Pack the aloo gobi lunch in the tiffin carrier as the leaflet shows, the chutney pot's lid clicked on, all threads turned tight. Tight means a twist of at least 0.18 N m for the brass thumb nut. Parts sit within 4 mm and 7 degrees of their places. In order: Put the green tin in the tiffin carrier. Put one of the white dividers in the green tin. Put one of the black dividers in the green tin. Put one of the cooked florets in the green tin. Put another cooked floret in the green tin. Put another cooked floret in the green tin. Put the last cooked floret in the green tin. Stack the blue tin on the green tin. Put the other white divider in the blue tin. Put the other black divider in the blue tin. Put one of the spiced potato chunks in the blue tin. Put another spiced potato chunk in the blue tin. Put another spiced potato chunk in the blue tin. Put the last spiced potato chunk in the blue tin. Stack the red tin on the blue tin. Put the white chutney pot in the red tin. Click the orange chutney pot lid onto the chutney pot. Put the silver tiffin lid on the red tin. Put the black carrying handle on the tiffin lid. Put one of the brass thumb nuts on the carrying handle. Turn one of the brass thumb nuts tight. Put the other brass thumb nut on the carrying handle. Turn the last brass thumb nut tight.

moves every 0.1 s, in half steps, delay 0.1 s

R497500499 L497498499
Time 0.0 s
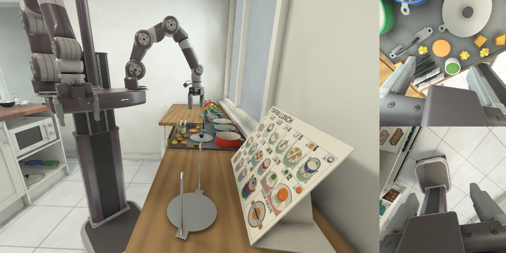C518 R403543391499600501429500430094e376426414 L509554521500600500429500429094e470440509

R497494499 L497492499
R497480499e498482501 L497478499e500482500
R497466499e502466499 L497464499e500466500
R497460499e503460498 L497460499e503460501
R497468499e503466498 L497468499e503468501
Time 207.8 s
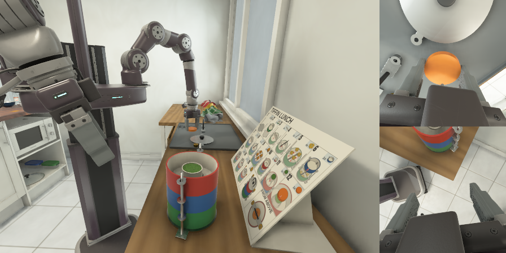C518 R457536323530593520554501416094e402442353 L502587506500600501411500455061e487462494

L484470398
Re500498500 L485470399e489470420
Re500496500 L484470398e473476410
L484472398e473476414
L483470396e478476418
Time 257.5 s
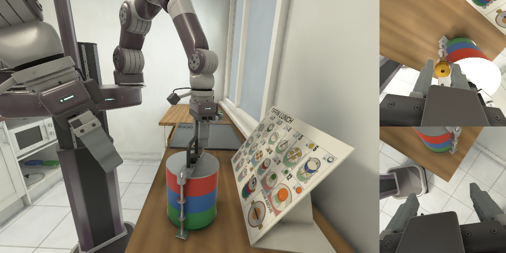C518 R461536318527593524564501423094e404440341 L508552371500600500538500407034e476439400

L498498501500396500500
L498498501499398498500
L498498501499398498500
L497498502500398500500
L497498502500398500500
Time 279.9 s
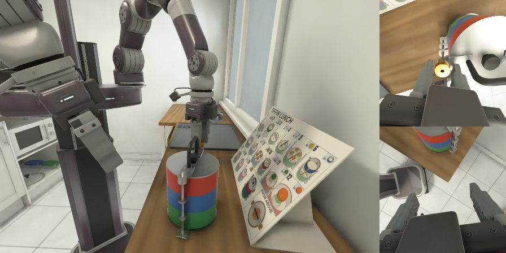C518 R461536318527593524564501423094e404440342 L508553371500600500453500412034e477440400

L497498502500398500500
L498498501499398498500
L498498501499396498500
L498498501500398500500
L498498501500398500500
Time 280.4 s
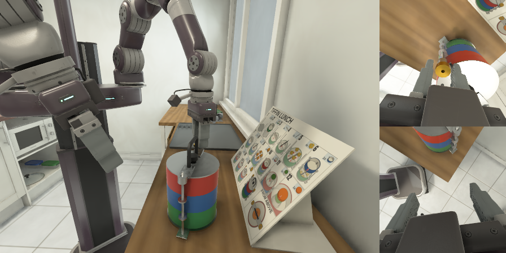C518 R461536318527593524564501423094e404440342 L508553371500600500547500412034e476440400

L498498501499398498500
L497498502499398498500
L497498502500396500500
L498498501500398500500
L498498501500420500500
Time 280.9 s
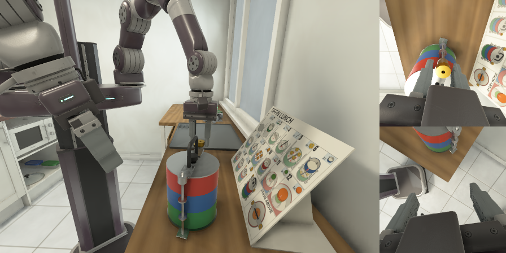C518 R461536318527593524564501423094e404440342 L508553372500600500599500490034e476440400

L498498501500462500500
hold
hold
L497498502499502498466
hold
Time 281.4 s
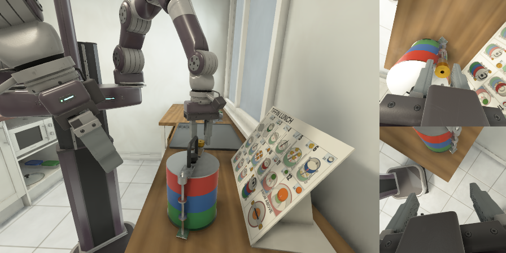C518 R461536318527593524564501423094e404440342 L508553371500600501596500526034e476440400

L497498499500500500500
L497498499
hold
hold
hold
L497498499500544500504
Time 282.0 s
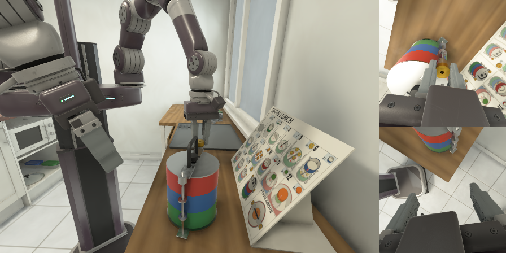C518 R461536318527593524564501423094e404440342 L508553372500600500597500526024e476440400

L497498499500586500500
L497498499500602500500
L497498499500604500500
L497496499500604500500
L494496499500604500500
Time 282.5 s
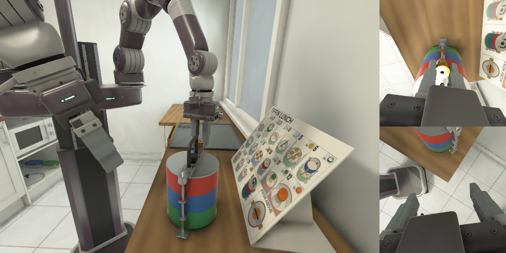C518 R461536318527593524564501423094e404440342 L508553372500600500585500448024e476440400

L494496499500602500500
L496498501500602500500
L496498501500602500500
L496496501500604500500
L496496501500604500500
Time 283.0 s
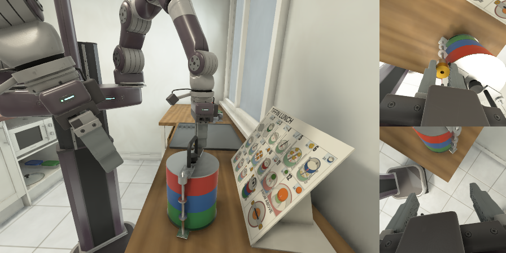C518 R461536318527593524564501423094e404440342 L508553371500600500505500400024e477440400

L496496501500602500500
L494496502500602500500
L495496503500602500500
L495496503500602500500
L495496503500602500500
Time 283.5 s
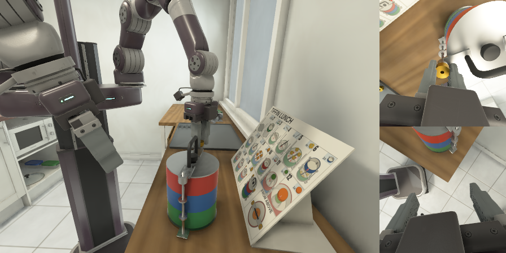C518 R461536318527593524564501423094e404440342 L508553371499600500420499440024e476440400

L497496502500602500500
L498496504500602500500
L498496504500602500500
L498496504500602500500
L498496504500602500500
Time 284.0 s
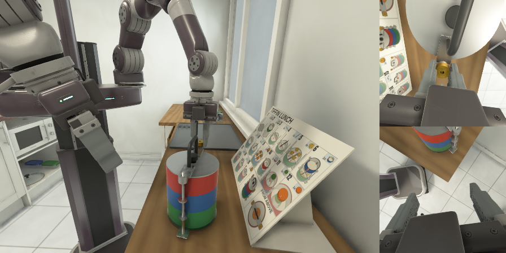C518 R461536318527593524564501423094e404440342 L508553371499600500406499533024e477440400

L499496503500602500500
L499496503500604500500
L499496503500606500500
L499496503500604500500
L498496501499596498500
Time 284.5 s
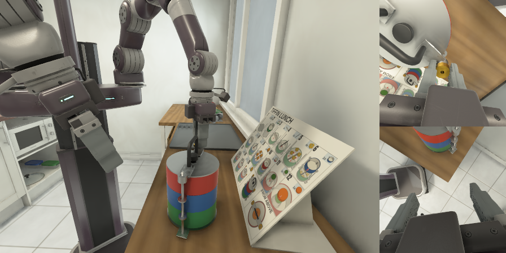C518 R461536318527593524564501423094e404440342 L508553371499600500473499596025e477440400

L497496502499562498504
L497496502500524500504
hold
hold
hold
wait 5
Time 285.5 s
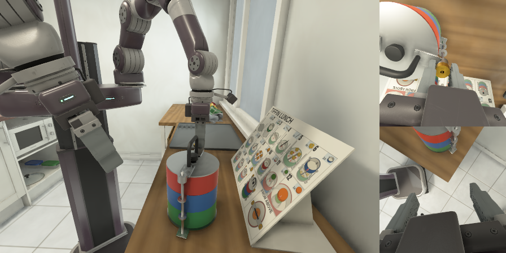C518 R461536318527593524564501423094e404440342 L508553372499600500510500600026e476440400

hold
hold
L498496501502500499510
L498496501502500499508
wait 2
L497482502
L497452502
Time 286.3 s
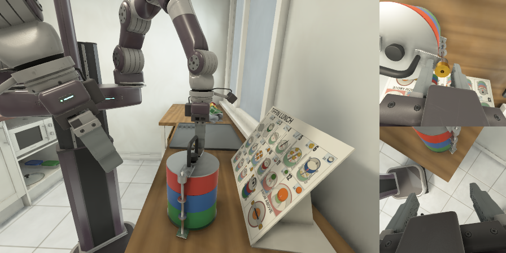C518 R461536318527593524564501423094e404440342 L508553372500600501510499600034e476440400

L501432516500492500500
L509426538500480500500
L515452562500466500506
L520502583500454500500
L518538591501450502500
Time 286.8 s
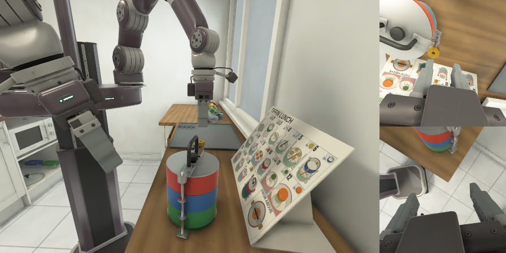C518 R461536318527593524564501423094e404440342 L510538379500600500495500600036e472430408

L512550596501448502500
L503550597502446499500
L496550597502446499500
L492550595502448499500
L489550597502448499500
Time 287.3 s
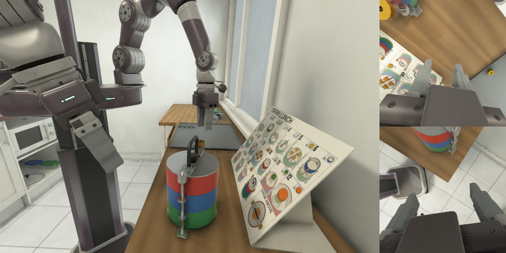C518 R461536318527593524564501423094e404440342 L513551404499600500449500586040e480433419

L487550596502448499500
L489550597502448499500
Re502504499 L489550597502448499500e538532556
L487550596502448499500
L487550596502448499500
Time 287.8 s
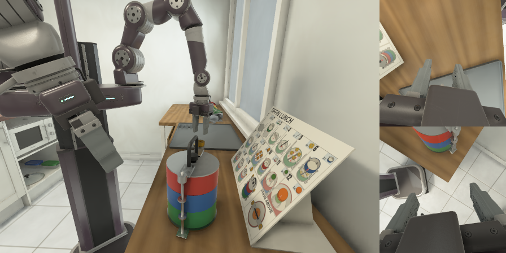C518 R461536318527593524564501423094e404440342 L511565430499600499414499552040e489441433

L489550597502448499500
L486548594502450499500
L488548593502450499500
L488540578503458501500
L490528557503470501500
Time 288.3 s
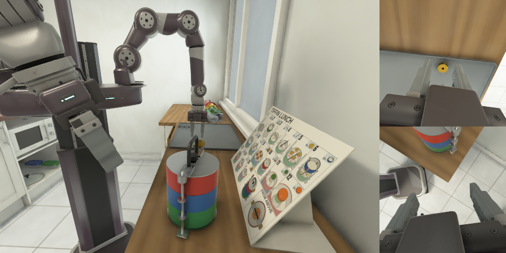C518 R461536318527593524564501423094e404440342 L508579455499600499400499506040e495453452

L494516533502482499500
L497506514
hold
hold
hold
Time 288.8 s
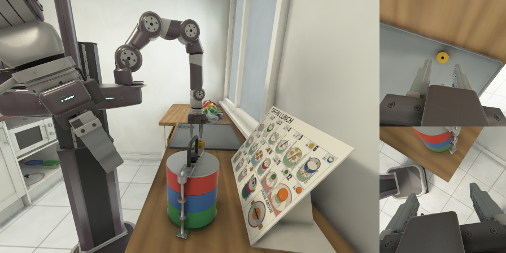C518 R461536318527593524564501423094e404441341 L507583463499600500400499491040e495457459

hold
hold
hold
L497500499
hold
hold
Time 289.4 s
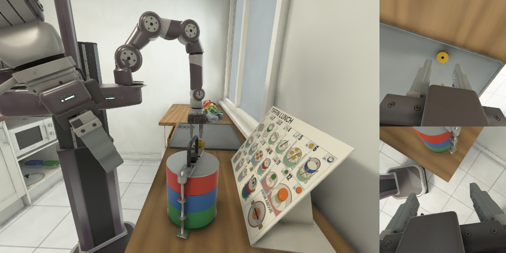C518 R461536318527593524564501423094e404441341 L507583464499600500400499491040e495457459

hold
R477490499502506499500 L497520499
R457480498501512497500 L497540499
R447476497501514497500e480480509 L497542499e506544501
R445474497502514499500e460468508 L498536501e496540498
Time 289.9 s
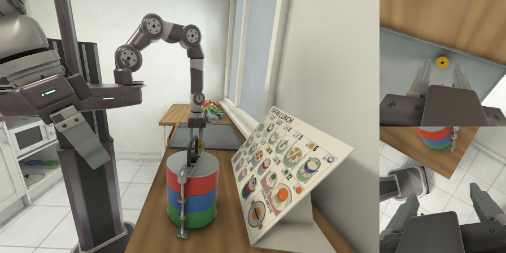C518 R456534318530593523560501420094e401437342 L507590463499600500400499491040e497462459

R453480495502510499500e470474506 L497526499e496530498
R469486497502506499500e481482503 L497516499e498520501
R484494501 L498510501
L498502501499498498494
R496500501500500500500
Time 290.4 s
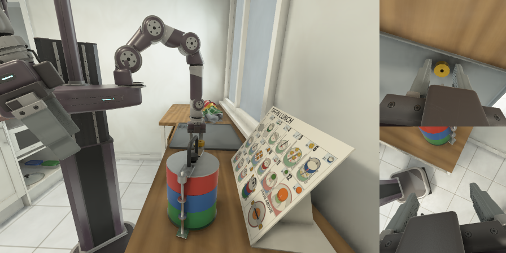C518 R448530318532592522554501416094e393432344 L507596463499600500400499491040e497469459

L497498499500500500494
R496498501 L497498499500500500494
L498496501500500500494
L498498501500500500494
hold
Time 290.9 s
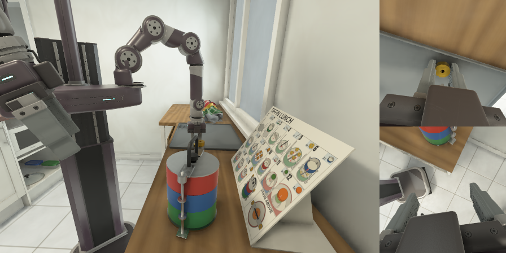C518 R447530318532592521554501416094e393432344 L507595463499600500400499490026e497469459

hold
L497492499502500499494
Re500502500 L496462498502498499500e501464497
Re500504500 L496430491500494500500e500432493
L493412471498480501500
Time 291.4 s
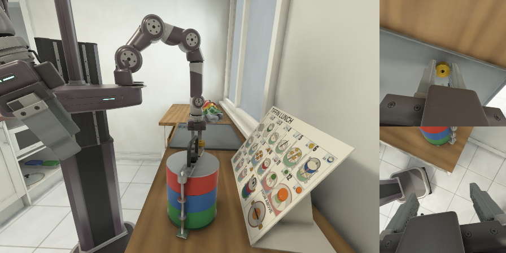C518 R448530318532592522554501416094e393432344 L507590463500600500401500489026e497465459

L489408452498466501500
L486416432500454500500
L484428416498442501500
L484440409498436501500
L484444405498434501500
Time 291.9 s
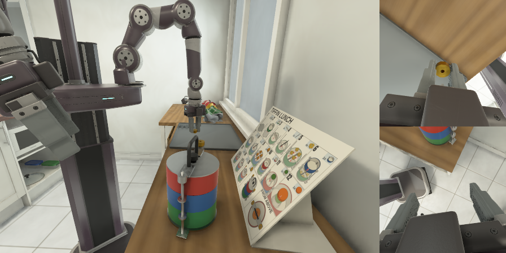C518 R447530317532592522554501416094e393432344 L505568446501600500414501450026e491444446

L483446403498432501500
L480446403498430501500
L480446403497432502500
L480446403497432502500
L481446401498430501500
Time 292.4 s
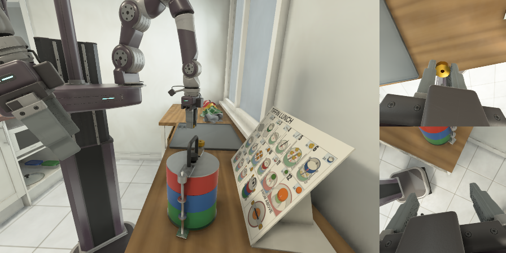C518 R447530317532592521554501416094e393432344 L501554420500600501461501408026e480431427

L481446401498432501500
L483446400496430501500
L483448403496432501500
L483448403498432501500
L483450400498428501500
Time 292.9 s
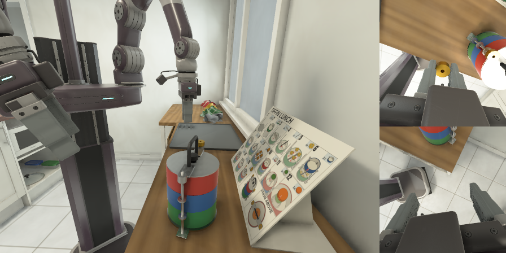C518 R447530317532592522554501416094e393432344 L497539393501600501525501403026e467423416

L486458398496428501500
L491464395496428501500
L494476395498428501500
R498498501 L497484396498426501500
L501492395497426499500
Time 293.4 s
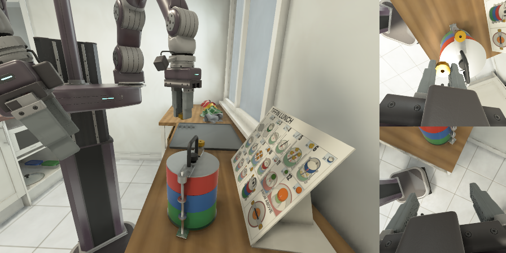C518 R447530317532592521554501416094e393432344 L495531365500600501581501441026e463424405

L502498397497428499500
L502508397497426499500
L505520400497428499500
L503546418497442499500
L500568440499458498500
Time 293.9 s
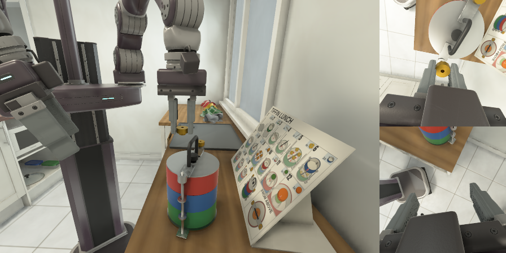C518 R447530317533592521554501416094e393432344 L496534338499600501600501505026e465436388

L501564466497476499500
L499546488497490499500
L497524499
hold
hold
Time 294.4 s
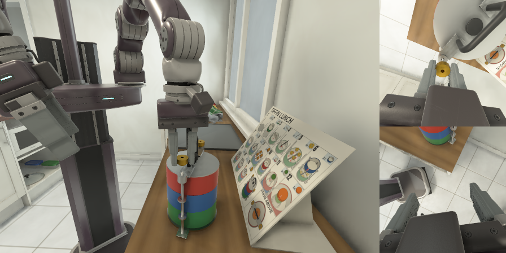C518 R447530317532592522554501416094e393432345 L497547331500600501598500521026e468448380

hold
L500510500
L500520500
L498518501499500498500
L498512501
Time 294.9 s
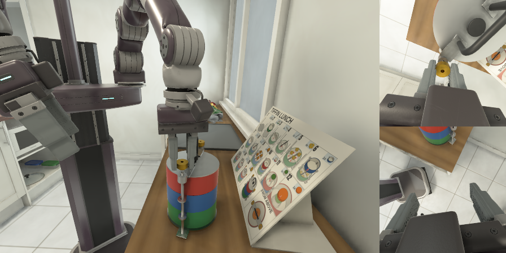C518 R447530317532592522554501416094e393432344 L497550331500600501598500521026e468450379

L498508501
L499506503
L498508504
L498508501
hold
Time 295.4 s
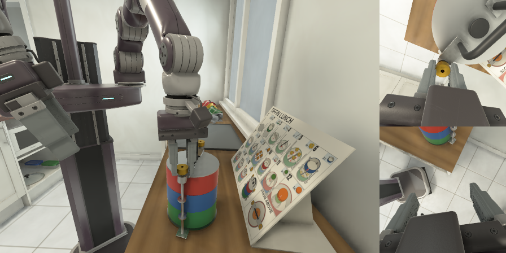C518 R447530317532592522554501416094e393432344 L497552331500600500598500521026e468451378

hold
L497500502500546500490
L497500502500592500500
L498500501500606500500
L498500501500608500500
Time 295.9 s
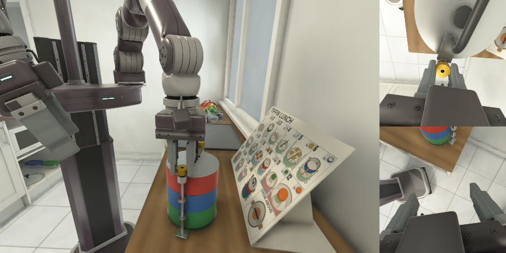C518 R447530317532592522554501416094e393432344 L497552331500600500597500477025e468452378

L498500501500608500500
L499500503500606500500
L499500503500606500500
L498500501500608500500
L498500501500610500500
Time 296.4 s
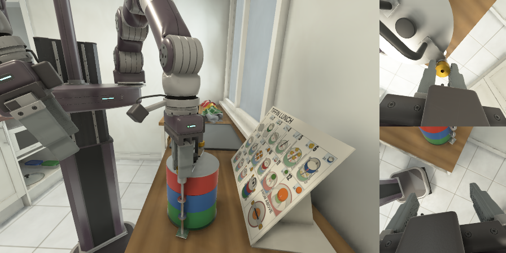C518 R447530317533592522554501416094e393432344 L496553331500600500531500405025e468452378

L498500501500608500500
L500500500500606500500
L500500500500606500500
L500500500500608500500
L500500500500606500500
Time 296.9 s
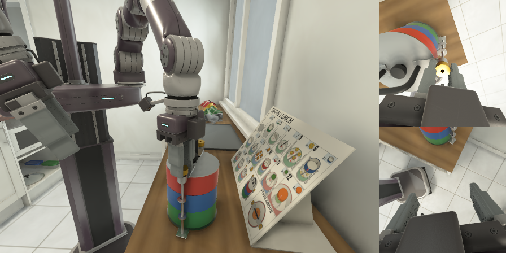C518 R447530317533592522554501416094e393432344 L497553331499600500434499425025e469452378

L500500500500606500500
L500500500500606500500
L500500500500608500500
L497498499500608500500
L497498499499606498500
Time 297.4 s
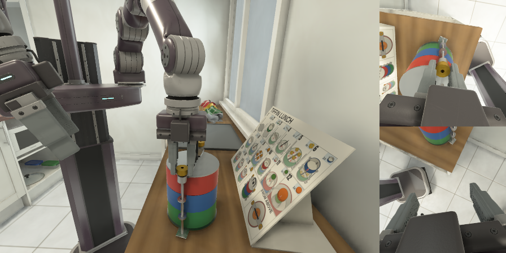C518 R447530317532592522554501416094e393432344 L497553331499600500401499517025e469452378

L497498499500606500500
L497498499500606500500
L497498499499608498500
L497498499500608500500
L497498499500608500500
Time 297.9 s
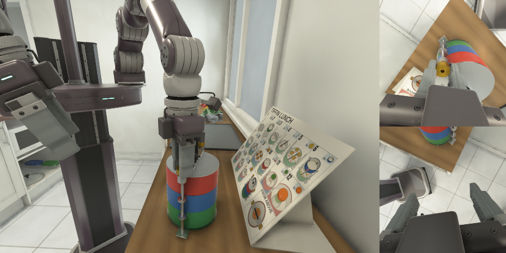C518 R447530317532592522554501416094e393432344 L497553331500600501463499593025e469452378

L498498501500608500500
L498498501500606500500
L498498501500608500500
L498498501500600500500
L497498502500562500500
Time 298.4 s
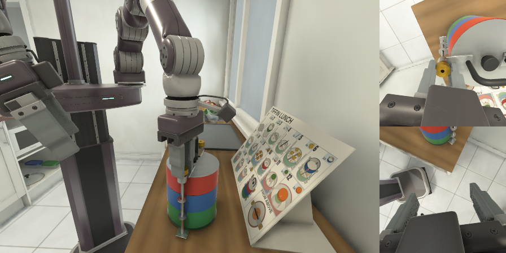C518 R447530317532592522554501416094e393432344 L497553331500600501560499580025e468452378

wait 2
L498498501500500500500
hold
L498498501500500500510
L498498501500500500509
hold
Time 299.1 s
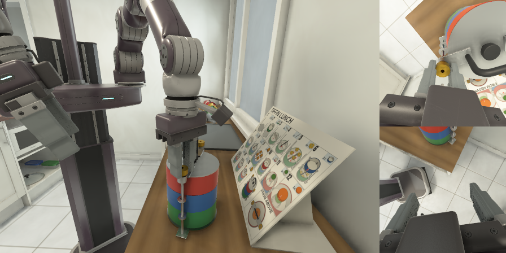C518 R447530317532592522554501416094e393432344 L497553331500600501573500568034e468452378

hold
L498498504500492500500
L498498504500454500500
L499498503500416500500
L498498501500398500500
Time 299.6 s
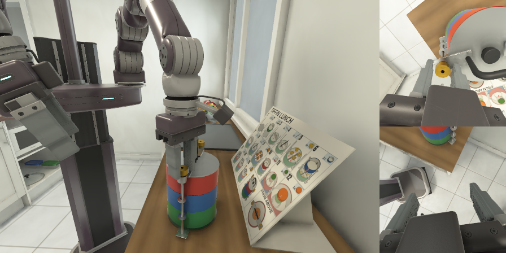C518 R447530317532592522554501416094e393432344 L497553331500600501562499578034e468452378

L498498501499394498500
L498498501499394498500
L499498503500392500500
L499498503500394500500
L498498501500394500500
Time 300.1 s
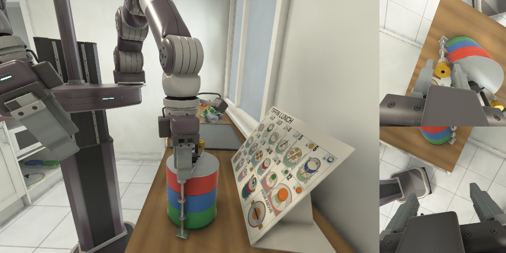C518 R447530317532592522554501416094e393432344 L497553331500600501467499595034e468452378

L497498502500394500500
L498498504500394500500
L499498503500396500500
L498498501500394500500
L498500501500394500500
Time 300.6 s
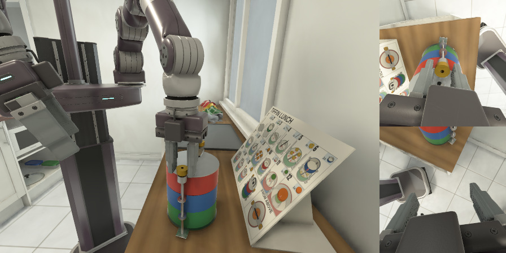C518 R447530317532592522554501416094e393432344 L497553331500600501403500522034e468452379

L498500501500394500500
L499498503500394500500
L498498504500392500500
L498498504500392500500
L498498501499394498500
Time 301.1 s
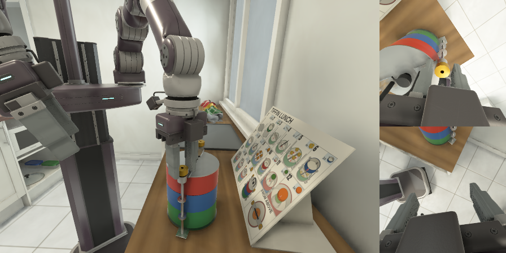C518 R447530317532592522554501416094e393432344 L497553331499600501430500428034e468452378

L498498501499394498500
L498498501498394501500
L498498501498394501500
L499498503500394500500
L499498503500394500500
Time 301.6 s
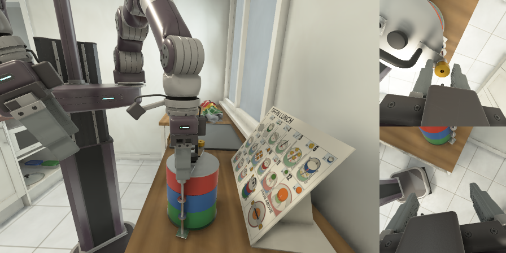C518 R447530317532592522554501416094e393432344 L497553331499600500525500403034e468452379

L498498501499394498500
L498498501499394498500
L498496501500394500500
L499496503500394500500
L499498503500402500500
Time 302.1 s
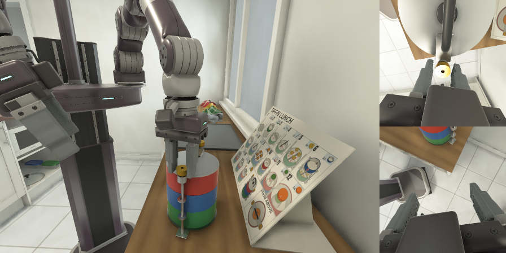C518 R447530317532592522554501416094e393432344 L497553331500600500595500470034e468452379

L498500501500440500500
L498498501500478500500
hold
L498498504499500498466
hold
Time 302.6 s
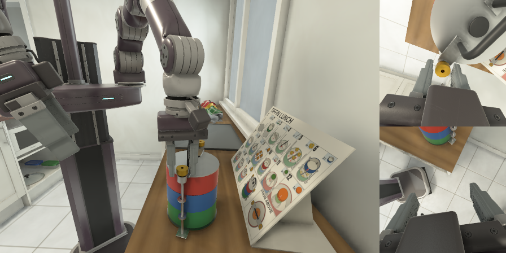C518 R447530317532592522554501416094e393432344 L497553331500600500599500517034e468452379

L498498501
hold
hold
hold
L498498501500546500500
L498498501500592500500
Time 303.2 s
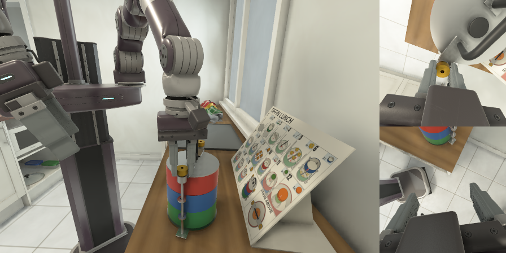C518 R447530317532592522554501416094e393432344 L497553331500600500599500512024e468452379

L498498501500604500500
L498498501500606500500
L498498501500606500500
L498498501500608500500
L498498501500606500500
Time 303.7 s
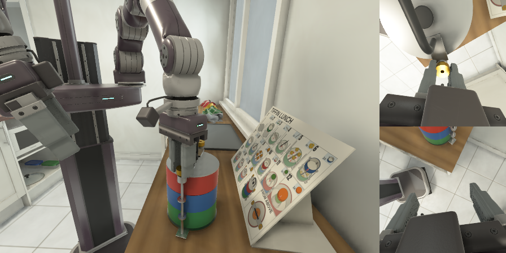C518 R447530317532592522554501416094e393432344 L497553331500600500564500423024e468452379

L498498501500606500500
L498498501500608500500
L498498501500606500500
L497498502500606500500
L497498502500606500500
